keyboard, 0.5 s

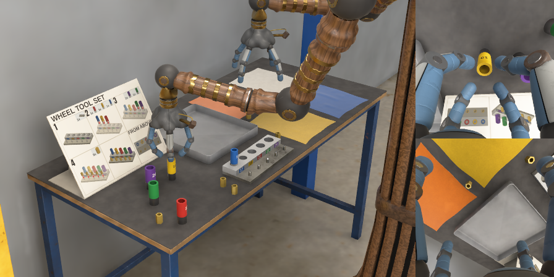R 193 928 2306, 0 100 0, -63 0 -78, 195, tips 0 -110 179, 109 0 179, 0 109 179, -109 0 179. L -131 1058 1878, 1 100 0, 5 0 -100, 52, tips 0 36 179, 35 0 179, 0 -35 179, -35 0 179. Base. Camera 1166, 0 47 88, 100 0 0

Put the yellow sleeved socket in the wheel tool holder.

L> f23 w1 e1
